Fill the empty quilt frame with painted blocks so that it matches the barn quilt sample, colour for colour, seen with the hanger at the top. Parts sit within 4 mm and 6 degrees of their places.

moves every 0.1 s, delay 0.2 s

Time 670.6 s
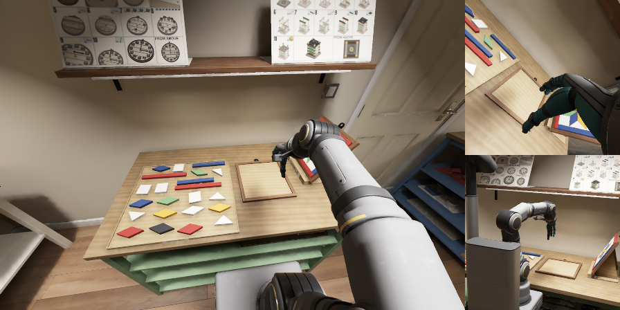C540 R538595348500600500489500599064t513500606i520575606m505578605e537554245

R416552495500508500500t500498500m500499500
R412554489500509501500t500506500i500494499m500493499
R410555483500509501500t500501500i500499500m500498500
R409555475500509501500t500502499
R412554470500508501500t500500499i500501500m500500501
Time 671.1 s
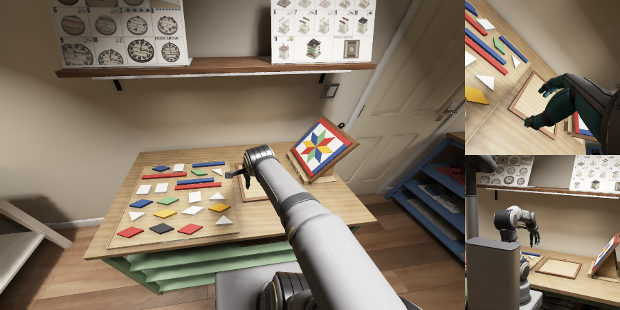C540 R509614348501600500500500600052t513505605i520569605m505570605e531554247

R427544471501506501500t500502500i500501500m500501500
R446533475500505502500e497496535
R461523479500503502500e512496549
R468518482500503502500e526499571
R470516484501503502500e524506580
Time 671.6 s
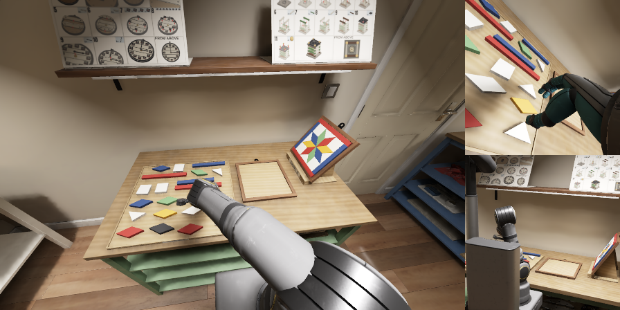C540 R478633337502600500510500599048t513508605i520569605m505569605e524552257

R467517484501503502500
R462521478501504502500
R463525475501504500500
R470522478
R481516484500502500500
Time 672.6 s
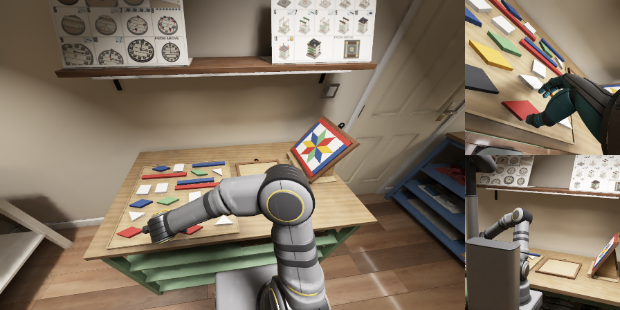C540 R457646323500600500517500598048t513509605i520569605m505570605e523559294

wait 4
R501499501
R501498502
hold
hold
hold
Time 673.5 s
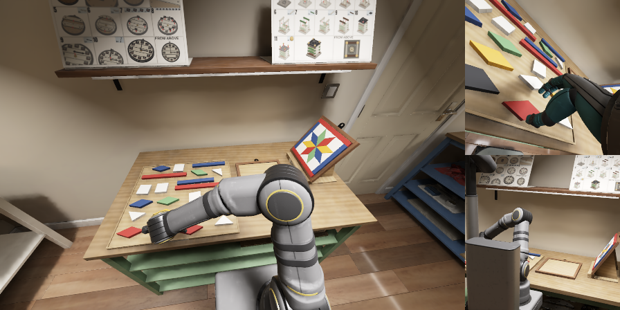C540 R457646323500600500518500598048t513509605i520569605m505570605e523559294

R502508500500501500500
R503516499500502500500
R504522499
R504522499500502500500
R503520500
R502518500t500502500i500497500m500497500
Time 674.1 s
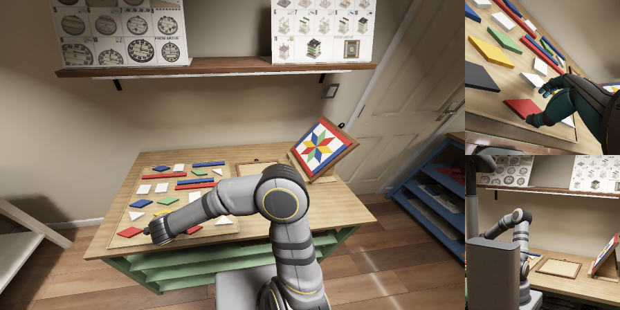C540 R458650323500600500519500598048t513509605i520569605m505570605e522561295

R501514500t500504500i500495500m500495500
R501510500t500504500m500495500
Rt500504500i500495500m500495500
Rt500504500m500496500
Rt500501500i500499500m500499500
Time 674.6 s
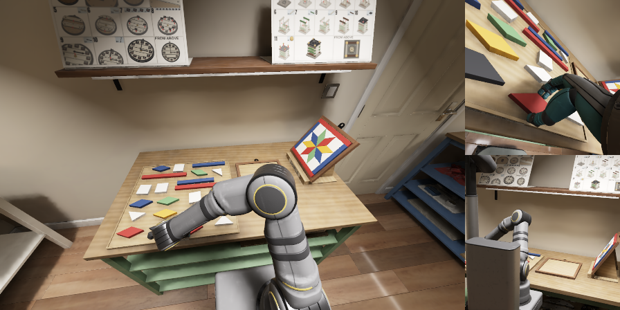C540 R458657323500600500520500598040t513513605i520565605m505565605e519563299

Rt500506499i500498499m500498499
Rt500510498i500496499m500497499
Rm500496499
Rt500509499i500494500m500495499
hold
R501499501
R501493501i499495499m500495499
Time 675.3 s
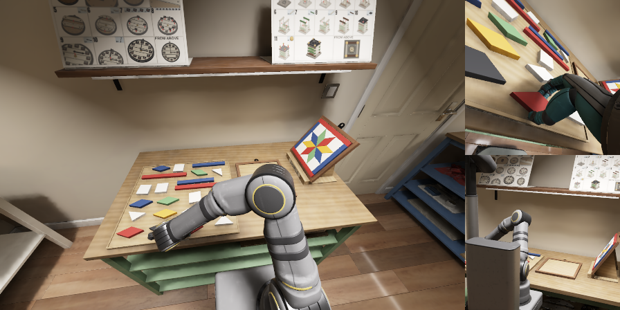C540 R458657323500600500520500598035t513515604i520563605m505563605e519563299

R501486501
R501480501t501509499i499496499m500496499e509493492
R501477502e510492491
R502479506500499500500
R504483512500497500500
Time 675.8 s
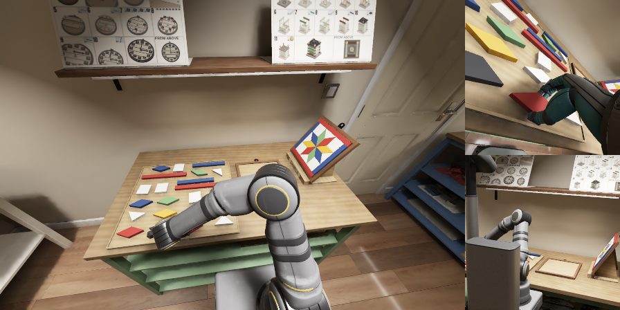C540 R458654323500600500520500598035t513514605i520562605m505562605e520562297

R508489526500493500500
R513494542500489500500
R522497561500483500500
R530499576500479501500e532501508
R540499586500475501500e539505513
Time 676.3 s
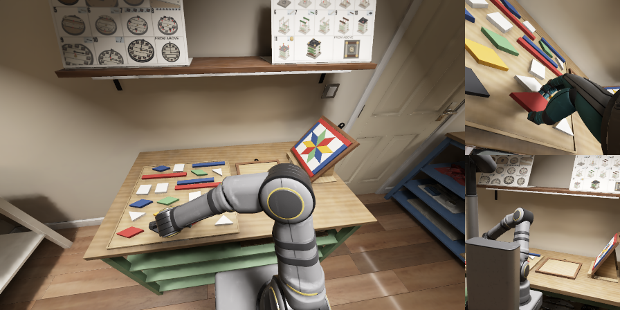C540 R460648329500600500514500599035t513515605i520562605m505562605e525560295

R549499591500473501500e544510518
R559499591501472500500e550516521
R567499589501472501500e557526525
R576500584501472501500e567538527
R583500579501472501500e575553527
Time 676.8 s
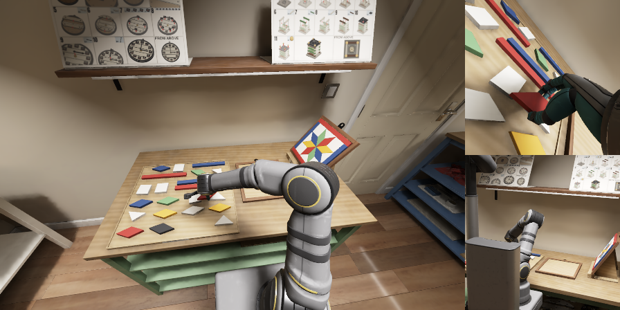C540 R479649362501600499480501598035t513515605i520562605m505562605e545564299

R590499572502472501500e577566522
R596499565502472501500e569575518
R600501555502472500500e555575512
R600504545501473500500e537569510
R592509533501476500500e521558509
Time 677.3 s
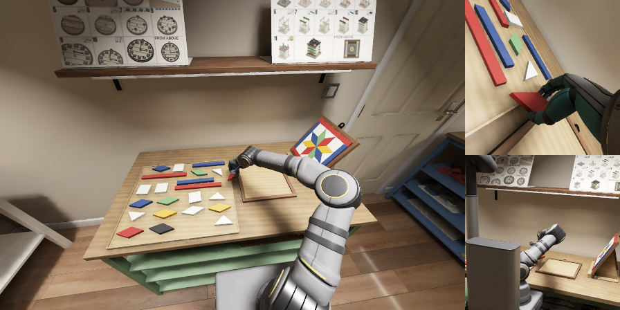C540 R511648391500600499445501584035t513515605i520562605m505562605e572589307

R580512523501480500500
R559511514501485500500
R540508508500490500500
R521505504500494500500
R510502502
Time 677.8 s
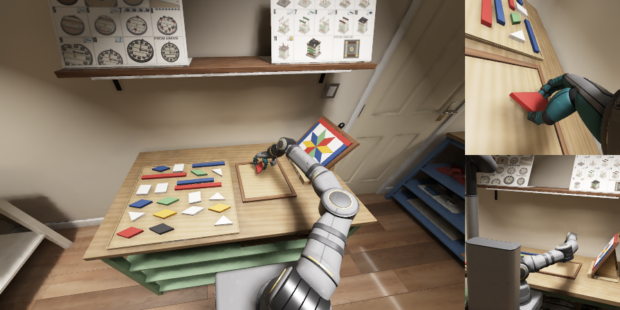C540 R540652402500600500424500565035t513515605i520562605m505562605e574606310

hold
hold
hold
hold
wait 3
R499500500
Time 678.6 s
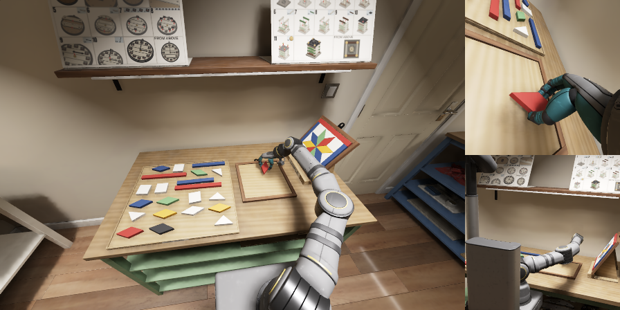C540 R544653403500600500422500562035t513515605i520562605m505562605e573607311

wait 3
R499503499
R498506498499501499500
R498510498
R499511499
R500511500
R500509500t502509498
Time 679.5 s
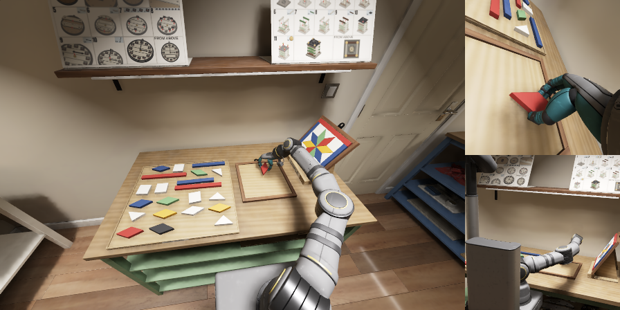C540 R543655402500600499422501563035t513515605i520562605m505562605e573608311

R500506500
Rt501507499i500497500m500497500
R500502500t500502500i500499500m500499500
Rt499499500i500501500m500501500
R500501500t499499501
